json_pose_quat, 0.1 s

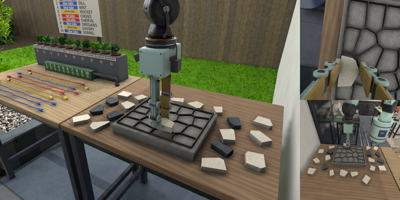R 516 -533 106, -1 -1 -100, 100 2 -1, 48. Camera -16 -826 472, 76 48 -44, 53 -85 -2
{"arm": {"position": [0.516, -0.533, 0.106], "rotation": [0.001, 0.699, 0.715, -0.006], "gripper": 0.048}}

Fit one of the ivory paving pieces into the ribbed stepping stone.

{"arm": {"position": [0.517, -0.531, 0.105], "rotation": [-0.002, 0.702, 0.712, 0.002], "gripper": 0.038}}
